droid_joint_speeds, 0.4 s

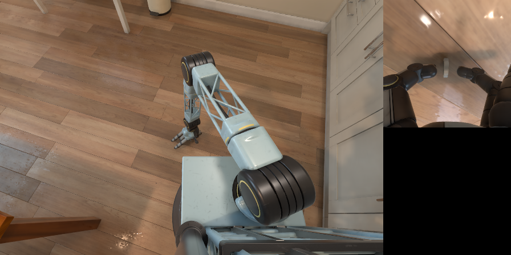R joints -21 95 3 89 -12 -3 -80, 515 214 27, -3 5 -100, -38 92 6, 36, tips 0 -31 158, 30 124 157, 0 28 160, -30 125 157. Torso joints 210. Base. Head 0 65. Camera 1 203 1339, 42 0 -91, 0 -100 0

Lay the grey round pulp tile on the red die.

[0.00, 0.02, 0.00, -0.02, 0.00, 0.00, 0.00, 0.77, 0.000, 0.003, 0.000, 0.000, 0.000, 0.000, 0.000, -0.003, 0.000, 0.000, 0.000, 0.000, 0.000, 0.000, 0.000, 0.000, 0.00, 0.00]
